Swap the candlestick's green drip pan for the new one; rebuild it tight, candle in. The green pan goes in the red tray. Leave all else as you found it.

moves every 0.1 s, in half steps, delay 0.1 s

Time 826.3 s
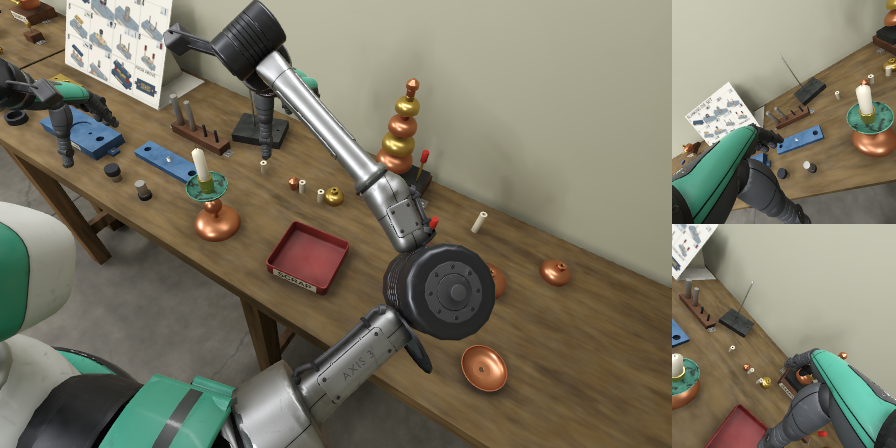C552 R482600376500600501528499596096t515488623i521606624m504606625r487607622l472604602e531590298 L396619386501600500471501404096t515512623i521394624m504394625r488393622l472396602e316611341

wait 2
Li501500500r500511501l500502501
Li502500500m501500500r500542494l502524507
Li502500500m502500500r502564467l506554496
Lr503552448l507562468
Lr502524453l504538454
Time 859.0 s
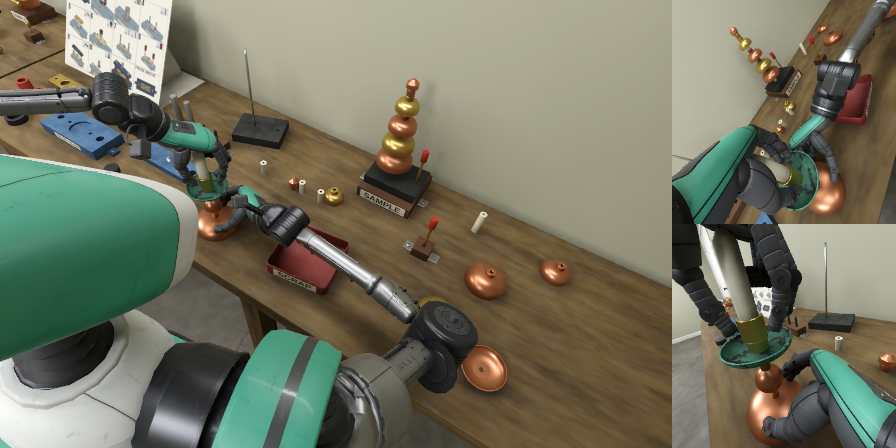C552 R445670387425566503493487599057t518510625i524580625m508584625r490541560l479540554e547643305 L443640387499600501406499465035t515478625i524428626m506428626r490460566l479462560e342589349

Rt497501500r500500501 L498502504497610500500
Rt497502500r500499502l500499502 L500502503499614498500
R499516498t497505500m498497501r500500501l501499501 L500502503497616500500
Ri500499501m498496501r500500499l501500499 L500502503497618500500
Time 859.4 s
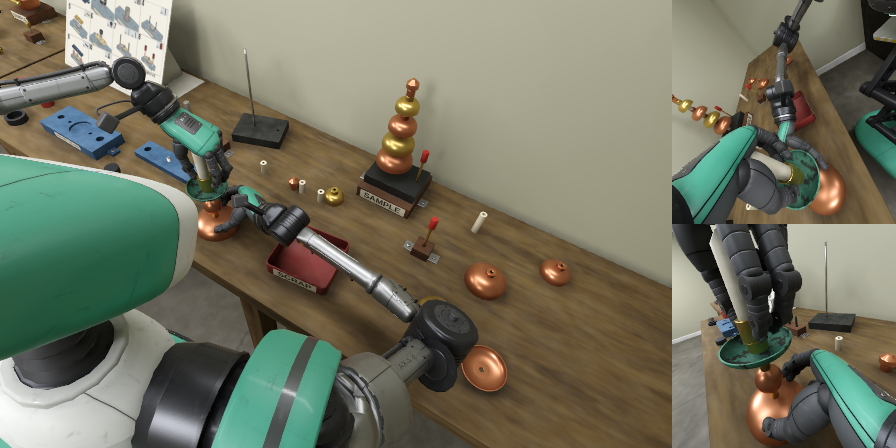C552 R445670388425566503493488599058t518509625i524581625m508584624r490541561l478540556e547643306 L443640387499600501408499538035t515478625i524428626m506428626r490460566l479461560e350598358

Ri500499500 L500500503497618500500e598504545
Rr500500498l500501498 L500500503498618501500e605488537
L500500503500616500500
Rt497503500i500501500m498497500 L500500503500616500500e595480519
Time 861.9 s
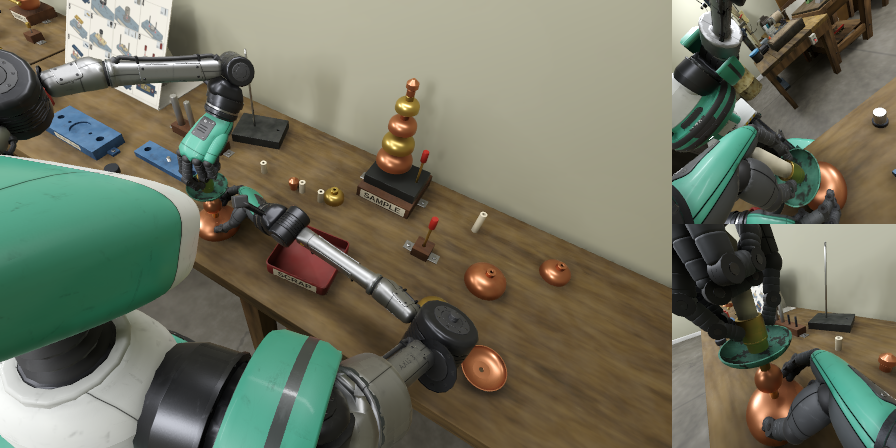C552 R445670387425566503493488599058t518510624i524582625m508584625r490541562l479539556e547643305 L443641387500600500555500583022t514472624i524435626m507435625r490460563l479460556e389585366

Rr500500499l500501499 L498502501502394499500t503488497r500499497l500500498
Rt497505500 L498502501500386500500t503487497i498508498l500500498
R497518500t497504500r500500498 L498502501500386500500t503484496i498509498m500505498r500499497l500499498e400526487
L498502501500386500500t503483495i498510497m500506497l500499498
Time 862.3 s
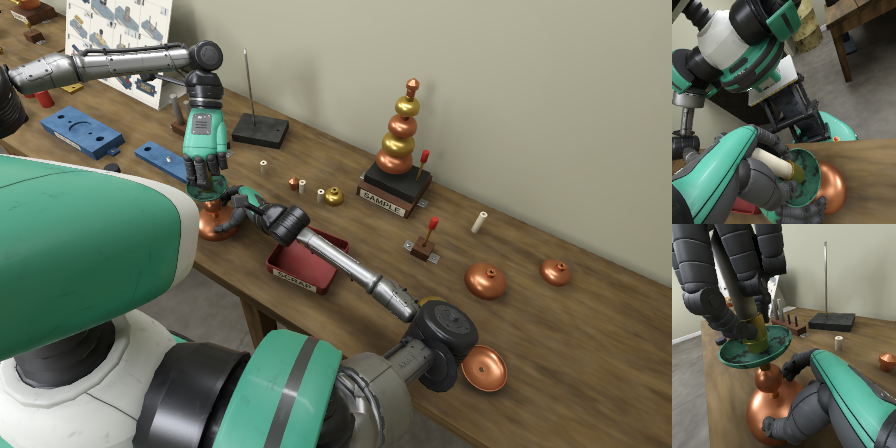C552 R445670387425566503493488599058t518510624i524581625m509584624r490541561l478540555e547643306 L443641387500600501490499599021t514472624i525435626m506437625r490460559l479461554e378585365

R497516500t497503500 L500502500500384500500i498509497m500506498r500499498
Ri500501500m498497501r500500501 L500502500500384500500l500499499e403494454
L500502500502386499500r500499499l500499499
Rl501499501 L502502499502386499500e421478441
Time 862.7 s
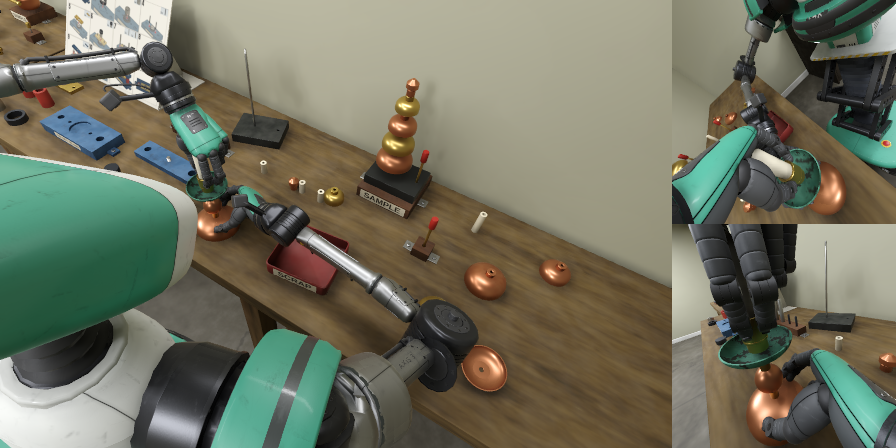C552 R445670387425566503493488599058t518510624i524581625m508584624r490541560l478540555e547642306 L443640388499600500421499561021t514473624i524436625m506437625r490459557l478459552e358587360

Rt497504500i500499500 L502502499502390499500
Rt497506500m498496501r499500499l500500499 L502500499500396500500t504482495m500505498r500498499e463458450
Ri500498500m498496500r499501498 L503500500500402500500
Rl500501498 L503500500501410502500
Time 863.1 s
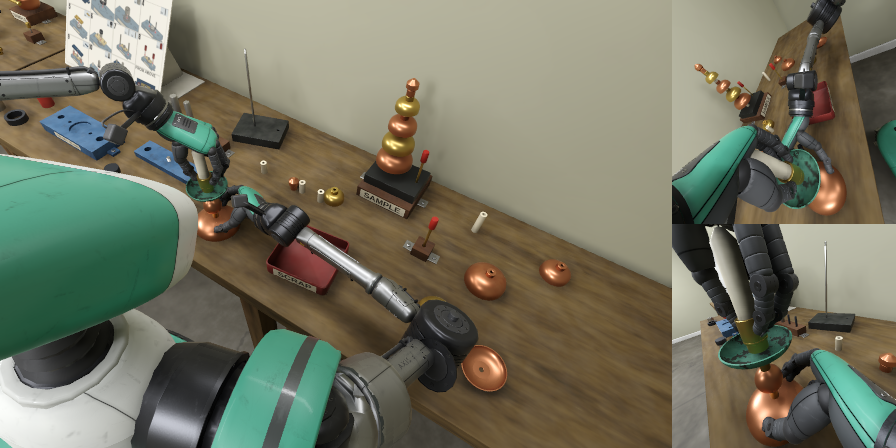C552 R445670388425566503493488599058t518509625i524581625m508584624r490541561l479540555e547643306 L443640387500600500401499489021t513473624i524437625m506437625r490458556l478459551e345582349

L503502497501416502500e509456479
Rt497504500i500501500m498497501 L502502499501416502500t507482495e513480497
Rt497503500m498497501r500500501l501500501 L503500500501412502500e519500516
Ri500502500m498498501 L501500502503406503500e534508534
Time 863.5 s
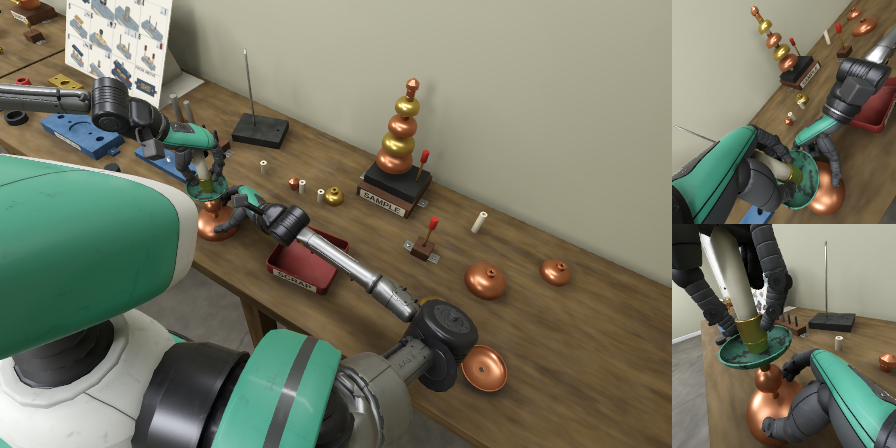C552 R445670387425566503493488599057t518509625i524580625m508584624r490542559l478541554e547643306 L443640387500600499425499434020t512472624i524437625m505436625r490457556l478459551e345574344

Rr500499502 L503500503503398503500e557496543
R499516498t497504499m498497500l500499501 L503500503503390503500
Rt497506499i500499500m498496500 L503500503503386503500
Rt497507500i500498500r500501498l500500499 L503498503501384504500e620454527
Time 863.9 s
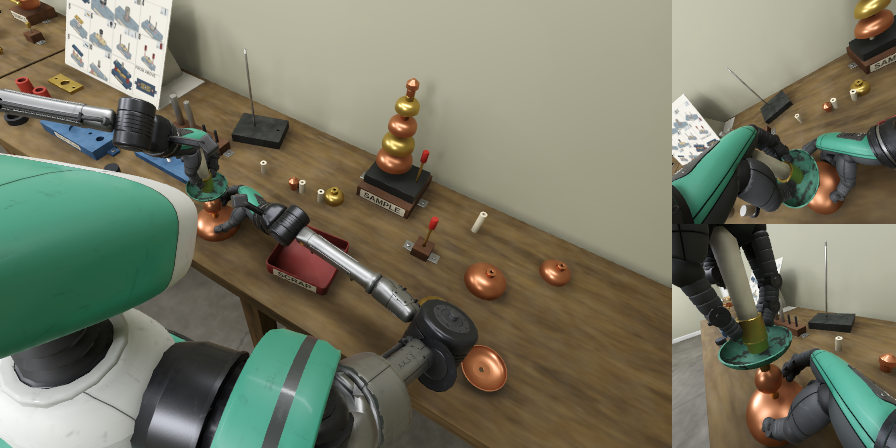C552 R445670387425566503493488599058t518509625i524582625m508584624r490541561l479540555e547643306 L443641387501600499485499401021t513472624i524437625m505436625r490457556l478459551e355573351

Rt497505500i500499500 L503498503501384504500
Rt497504500m498497501 L503498503501384504500e615478518
Rt497503500i500501500 L503498503501384504500e607486512
Rt497502500r500500501l501500501 L501498504501384504500
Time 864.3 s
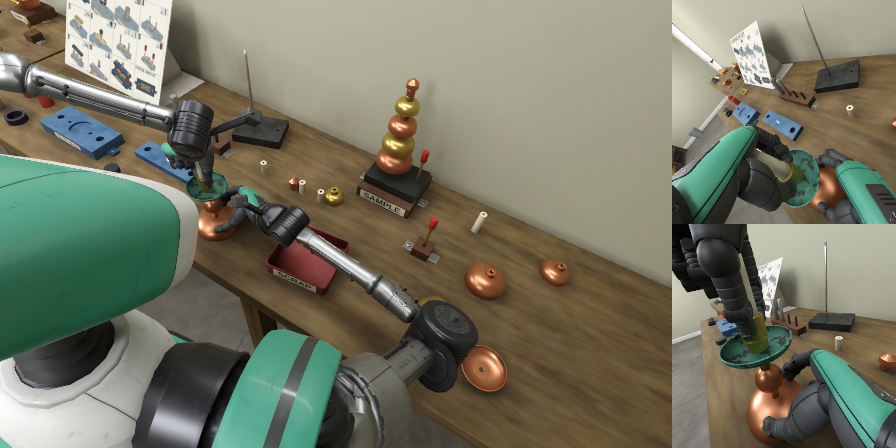C552 R445670387425566503493488599057t518510624i524580625m508584624r490542559l478540554e547643305 L443641387501600499561499420021t514471624i524436625m505436625r490457556l478459551e377566356

Ri500501500r500499502 L501498504501384504500e577512513
Rt497501500i500501500m498497500l501499502 L500498503500386503500e568508506
Rr500499502 L500498503500408503500e553500497
Rr500500502l500500502 L501498504500438503500
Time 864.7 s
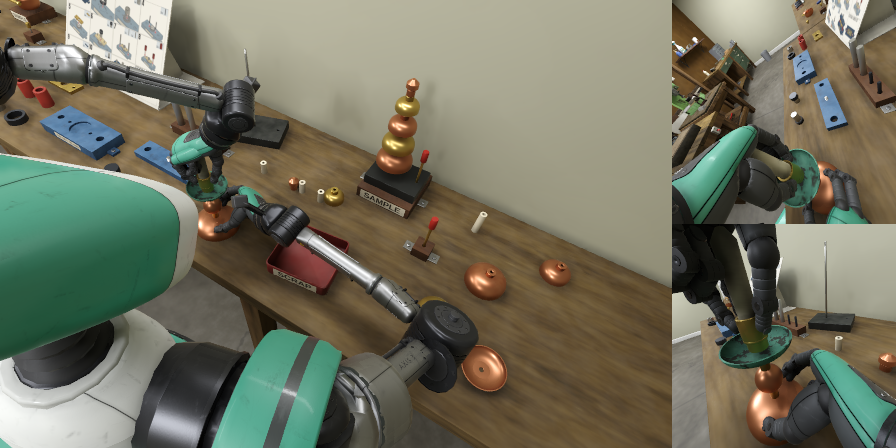C552 R445670387425566503493488599058t518510624i524581625m508584625r490541561l479540555e547643305 L443641387501600500599499489021t515471624i524436625m505436625r490457556l478459551e393567358

Rt497503500l500500501 L501498504501468502500
Rt497504500i500499500m498496501r500501500 L500498503500488500500
Rr500500498l500500498
hold
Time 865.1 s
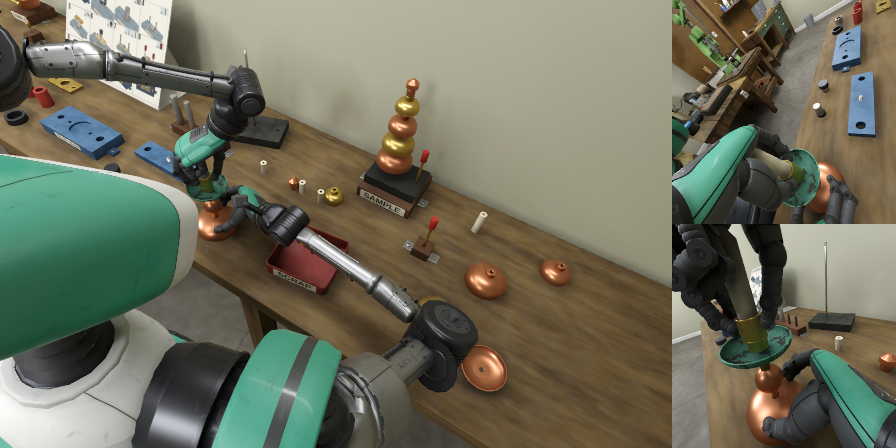C552 R445670387425566503493488599058t518510624i524582625m508584624r490541563l479540557e547643306 L443641387500600500598500518021t515471624i524435625m505435625r490457556l478459551e397568358

Rr500500498
Rt497502500i500501500m498497500 Lt502490497i499506498m500505498
Rr500500501l501500500 L500498503500502500500t500498500i500501500m500501500
Rm498498500l501500501 L498498501500510500500t500501500i500499500m500499500
Rm498497500 L498500501500528500500t500501500i500499500m500498500
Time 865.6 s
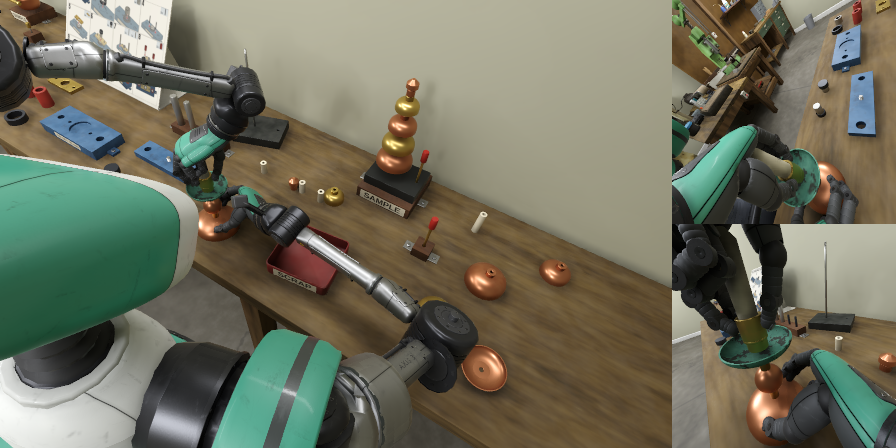C552 R445670387425566503493488599058t518510624i524581625m508584625r490541561l478540555e547643305 L443640387500600500598500517022t515472624i524435625m505435625r490457556l478459551e397568358

Rt497504500i500499500 L498500501500552500500t500502500i500498500m500498500
Rm498496501r500500499 L500500503500582500500t500502500i500498500m500497500e473478486
Rt497505500l500501499 L501500502499604498500t500505500i500495500m500495500r500502502l500501501
Rt497504500r500501498 L500500500500614500500t500504500r500501504l500501503e436476481
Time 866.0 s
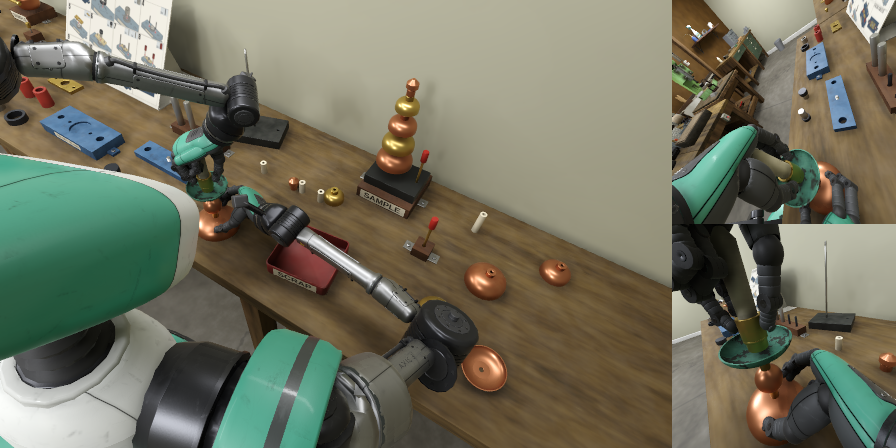C552 R445670387425566503493488599058t518510625i524581625m508584624r490541562l479540556e547643305 L443640387500600500599500483027t515474624i524432626m505432626r490457556l478459551e393565356

L500502500500616500500m501497500r500502507l501503504
Rt497502500i500501500m498497500 L498502501498616501500i499499500l501501505e409496483
Rr500500501 L500502500497616500500
Rr500499502l500499501 L500500500499616498500r500500502l500500503e377544491
